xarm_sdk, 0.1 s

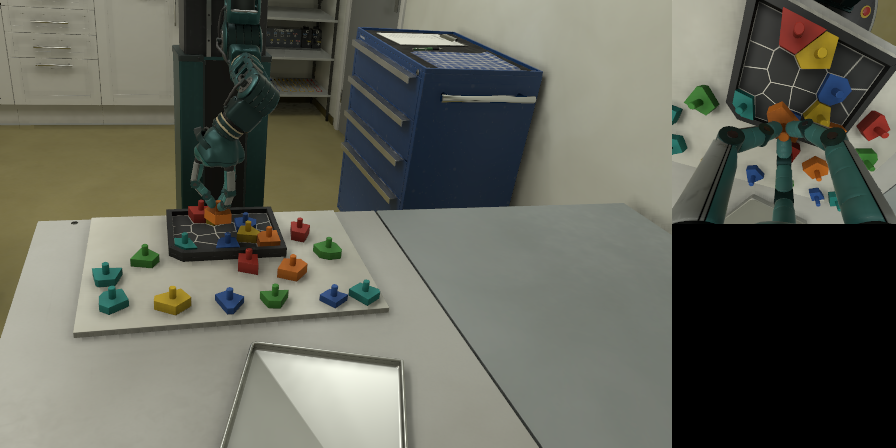R 310 -99 119, 0 -1 -100, 25 97 -1, 7, tips 0 -12 151, 10 6 151, -11 6 151. Base. Camera 1451 -353 691, -81 37 -46, 37 92 10
arm.set_servo_cartesian([310.1, -99.3, 119.1, -179.4, 0.3, 165.8])
arm.set_gripper_position(41)
arm.move_thumb(0.0, -11.7, 151.1)
arm.move_index(9.9, 5.7, 151.4)
arm.move_middle(-10.7, 6.2, 151.2)
base.move(0.0, 0.0, 0.0)

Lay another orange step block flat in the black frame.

arm.set_servo_cartesian([303.0, -40.3, 117.4, -179.9, 0.1, 167.5])
arm.set_gripper_position(0)
arm.move_thumb(0.0, -0.5, 145.1)
arm.move_index(-6.3, -3.6, 140.8)
arm.move_middle(5.1, -3.2, 141.3)
